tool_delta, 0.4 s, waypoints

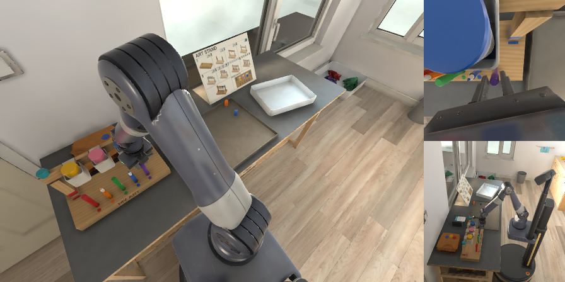R -284 650 371, -13 99 10, 59 -1 81, 28. Base. Camera 784, 0 80 60, 100 0 0

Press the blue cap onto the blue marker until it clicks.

R503522458499501501504 B500500500
